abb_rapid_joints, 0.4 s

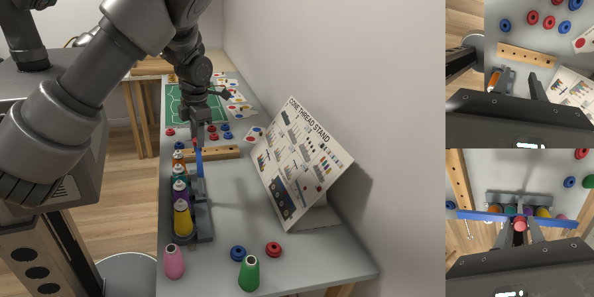R joints 136 1 -118 119 -46 29 -164, 394 -29 261, 0 0 -100, 20 -98 0, 34. L joints 127 35 -117 125 -69 22 82, 439 240 242, 0 0 -100, 100 -9 0, 38. Torso joints 698. Base. Camera 291 -661 675, 22 79 -57, 96 -27 1
T_ROB_R: MoveAbsJ [135.8,1.2,-117.5,118.7,-45.6,29.0,-163.9], vmax, fine, tool0;
T_ROB_R: g_MoveTo 34.0;
T_ROB_L: MoveAbsJ [126.6,34.7,-116.7,125.0,-69.3,21.6,81.9], vmax, fine, tool0;
T_ROB_L: g_MoveTo 38.4;
Set_torso [698.1];
Set_base [0.0,0.0,0.0];

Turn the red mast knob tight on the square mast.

T_ROB_R: MoveAbsJ [135.5,1.4,-117.1,118.6,-46.2,28.9,-158.2], vmax, fine, tool0;
T_ROB_R: g_MoveTo 0.5;
